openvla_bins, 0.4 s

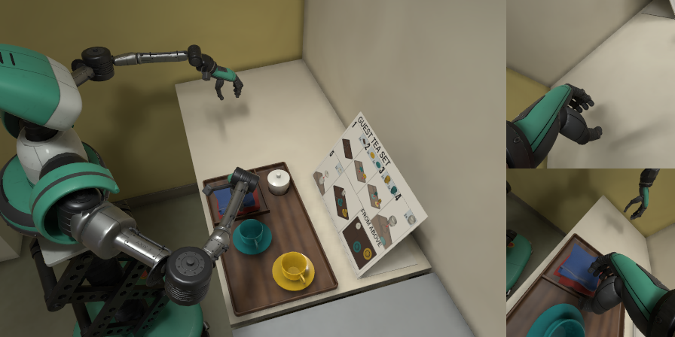R -47 98 1308, 8 69 72, -25 -68 69, 55, tips 15 12 124, 21 82 125, 4 82 125, -13 82 122, -27 84 110. L -94 -288 1626, 5 67 74, -96 23 -14, 45, tips 15 -17 124, 21 -77 126, 4 -77 125, -12 -77 121, -27 -79 109. Base. Camera 1142, -5 -66 -75

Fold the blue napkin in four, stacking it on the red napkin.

130 104 100 137 126 128 146 128 128 128 128 128 128 128 128 128 128 128 128 128 128 128 128 128 128 128 128 128 120 128 128 128 128 128 128 128 128 128 128 128 128 128 128 128 128 128 128
